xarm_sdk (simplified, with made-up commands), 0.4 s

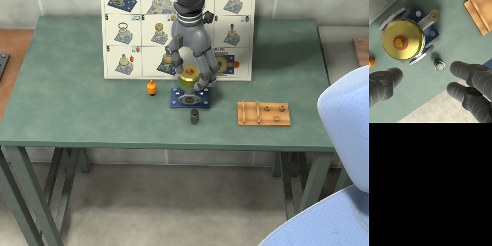R 707 92 151, -2 -2 -100, -86 -51 3, 59, tips 0 -48 177, 15 34 178, -15 33 178. Base. Camera -232 378 1070, 64 -18 -75, -28 -96 -1
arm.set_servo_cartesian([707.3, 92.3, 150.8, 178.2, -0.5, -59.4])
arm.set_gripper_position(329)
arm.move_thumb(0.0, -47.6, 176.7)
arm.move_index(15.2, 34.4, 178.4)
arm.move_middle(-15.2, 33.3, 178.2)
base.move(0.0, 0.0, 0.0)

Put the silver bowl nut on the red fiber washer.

arm.set_servo_cartesian([688.8, 97.5, 142.8, 177.5, -0.1, -14.2])
arm.set_gripper_position(197)
arm.move_thumb(0.0, -31.7, 176.7)
arm.move_index(15.2, 27.3, 178.4)
arm.move_middle(-15.2, 26.3, 178.2)
